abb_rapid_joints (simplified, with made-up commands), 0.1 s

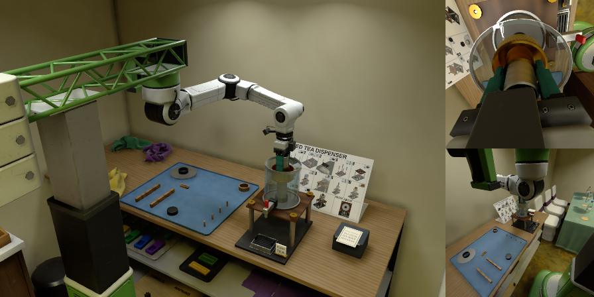R joints 6 92 99 96 -91 -81 -12, 601 -388 326, 0 0 -100, -100 0 0, 53. Torso joints 613. Base. Camera -749 -924 1073, 77 47 -42, 52 -86 -2
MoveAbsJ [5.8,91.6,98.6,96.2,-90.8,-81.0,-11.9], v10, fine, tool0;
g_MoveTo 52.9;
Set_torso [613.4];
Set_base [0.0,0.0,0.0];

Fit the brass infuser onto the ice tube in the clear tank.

MoveAbsJ [5.8,91.5,98.7,96.2,-90.8,-80.9,-11.7], v10, fine, tool0;
g_MoveTo 67.9;
Set_base [0.2,0.2,0.0];
